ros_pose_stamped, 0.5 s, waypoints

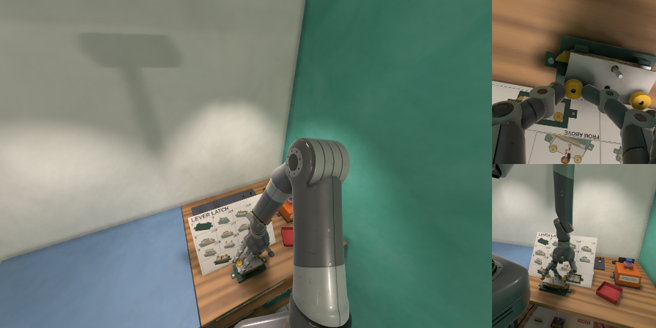R 444 27 78, 1 0 -100, -41 91 0, 18, tips 0 -22 175, 30 106 171, 0 19 177, -30 107 171. Base. Camera 28 143 905, 82 -13 -56, -15 -99 0
pose: {position: {x: 0.4441, y: 0.0269, z: 0.0782}, orientation: {x: -0.210, y: 0.978, z: -0.001, w: 0.003}}
gripper: {position: 0.0182}
thumb: {thumb_x: 0.0000, thumb_y: -0.0224, thumb_z: 0.1752}
index: {index_x: 0.0303, index_y: 0.1059, index_z: 0.1706}
middle: {middle_x: 0.0000, middle_y: 0.0191, middle_z: 0.1770}
ring: {ring_x: -0.0303, ring_y: 0.1066, ring_z: 0.1709}
base: {forward: 0.0000, left: 0.0000, turn_left: 0.000}

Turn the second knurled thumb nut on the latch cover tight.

pose: {position: {x: 0.4429, y: 0.0263, z: 0.0780}, orientation: {x: -0.223, y: 0.975, z: 0.000, w: -0.001}}
gripper: {position: 0.0250}
thumb: {thumb_x: 0.0000, thumb_y: -0.0258, thumb_z: 0.1753}
index: {index_x: 0.0303, index_y: 0.1110, index_z: 0.1667}
middle: {middle_x: 0.0000, middle_y: 0.0225, middle_z: 0.1772}
ring: {ring_x: -0.0303, ring_y: 0.1136, ring_z: 0.1662}
